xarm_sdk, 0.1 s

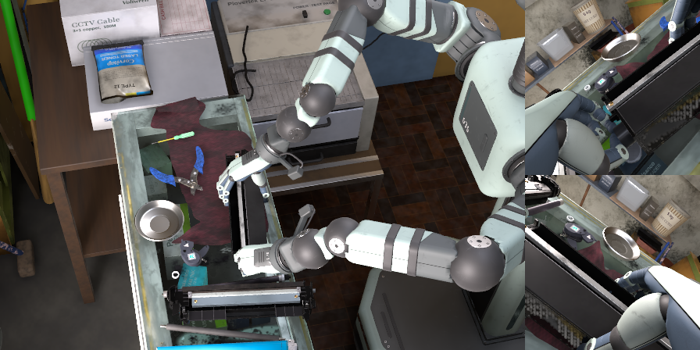R 612 11 34, 4 24 -97, 99 -16 0, 65, tips 12 -2 105, 18 76 106, 4 77 106, -10 78 102. L 620 154 22, -7 -32 -94, -98 19 1, 0, tips 14 -34 90, 16 -48 92, 5 -37 62, -8 -34 55. Camera 828 1009 1500, -15 -58 -80, -98 21 2
right.set_servo_cartesian([612.2, 10.8, 34.2, -179.9, -14.0, 81.0])
right.set_gripper_position(690)
right.move_thumb(11.7, -1.6, 104.8)
right.move_index(18.0, 75.9, 105.7)
right.move_middle(4.0, 77.0, 105.6)
right.move_ring(-10.4, 77.6, 102.4)
left.set_servo_cartesian([620.1, 154.4, 22.1, 179.6, -19.3, -100.8])
left.set_gripper_position(0)
left.move_thumb(14.3, -34.2, 90.2)
left.move_index(15.6, -47.9, 92.1)
left.move_middle(5.5, -36.9, 62.0)
left.move_ring(-8.1, -34.0, 55.2)

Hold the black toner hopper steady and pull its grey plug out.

right.set_servo_cartesian([611.9, 7.1, 35.0, -179.9, -14.1, 80.8])
right.set_gripper_position(530)
right.move_thumb(14.5, 36.5, 102.7)
right.move_index(17.1, 52.7, 103.7)
right.move_middle(3.3, 64.5, 104.3)
right.move_ring(-10.4, 70.8, 102.5)
left.set_servo_cartesian([620.7, 157.2, 21.2, 179.6, -19.3, -100.7])
left.move_thumb(15.8, -40.2, 86.7)
left.move_index(17.1, -39.4, 87.6)
left.move_middle(5.5, -36.9, 60.0)
left.move_ring(-8.1, -34.0, 53.2)
